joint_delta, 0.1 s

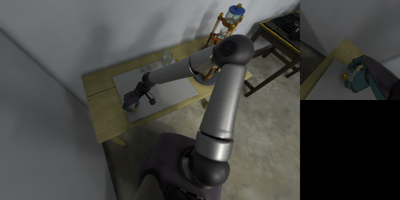R joints -11 57 48 106 1 30 -93, 244 386 45, -3 3 -100, -71 70 5, 30, tips 15 24 124, 23 69 125, 6 69 125, -10 40 66, -21 39 59. Torso joints 604. Camera 1 178 749, 42 16 -89, 36 -93 0

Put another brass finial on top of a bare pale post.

R495523489496492486492490t500505500i500495500m500496500r500500500l501500500
